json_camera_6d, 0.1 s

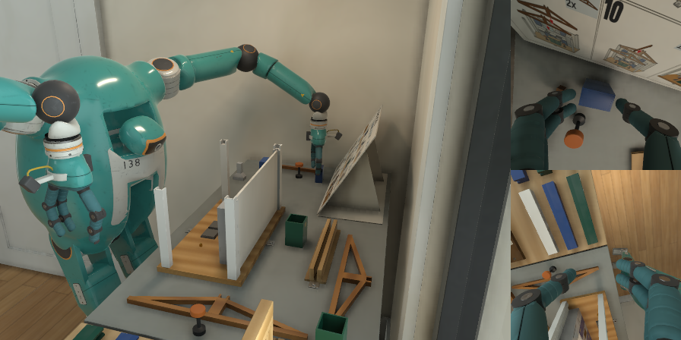R -319 110 785, 2 94 35, -87 -16 46, 57, tips 0 -37 145, 12 37 146, -12 37 146. L 223 -10 1564, 2 94 35, -6 35 -94, 57, tips 0 38 146, 12 -37 147, -12 -36 147. Base. Camera 584, -1 -94 -35
{"right": {"position": [-0.319, 0.110, 0.785], "rotation": [-0.490, 0.315, -0.813, -0.872, -0.159, 0.463], "gripper": 0.057, "thumb": [0.000, -0.037, 0.145], "index": [0.012, 0.037, 0.146], "middle": [-0.012, 0.037, 0.146]}, "left": {"position": [0.223, -0.010, 1.564], "rotation": [0.998, 0.002, -0.059, -0.056, 0.347, -0.936], "gripper": 0.057, "thumb": [0.000, 0.038, 0.146], "index": [0.012, -0.037, 0.147], "middle": [-0.012, -0.036, 0.147]}, "base": [0.000, 0.000, 0.000]}

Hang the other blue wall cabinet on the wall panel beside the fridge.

{"right": {"position": [-0.319, 0.110, 0.785], "rotation": [-0.490, 0.314, -0.813, -0.872, -0.161, 0.463], "gripper": 0.057, "thumb": [0.000, -0.037, 0.145], "index": [0.012, 0.036, 0.146], "middle": [-0.012, 0.036, 0.146]}, "left": {"position": [0.223, -0.010, 1.563], "rotation": [0.998, 0.001, -0.059, -0.056, 0.347, -0.936], "gripper": 0.052, "thumb": [0.000, 0.034, 0.146], "index": [0.012, -0.032, 0.147], "middle": [-0.012, -0.032, 0.147]}, "base": [0.000, 0.000, 0.000]}
